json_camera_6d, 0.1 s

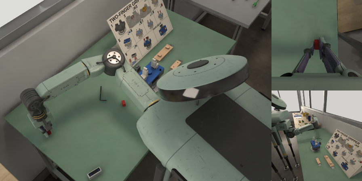R -402 182 1271, 0 60 80, -78 50 -37, 14. Base. Camera 1173, 0 -60 -80
{"arm": {"position": [-0.402, 0.182, 1.271], "rotation": [0.620, 0.631, -0.466, -0.785, 0.496, -0.372], "gripper": 0.014}, "base": [0.000, 0.000, 0.000]}

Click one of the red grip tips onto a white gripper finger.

{"arm": {"position": [-0.369, 0.152, 1.267], "rotation": [0.489, 0.701, -0.518, -0.872, 0.391, -0.294], "gripper": 0.000}, "base": [0.000, 0.000, 0.000]}
